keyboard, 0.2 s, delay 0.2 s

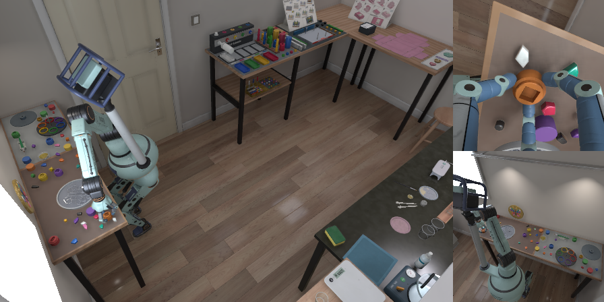R -601 1386 886, 0 100 0, -89 0 -45, 39, tips 0 -26 146, 24 14 146, -24 14 146. Base. Camera 1411, 1 71 70, 100 -1 0

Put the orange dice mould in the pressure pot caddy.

> a22 r24 w6 x15
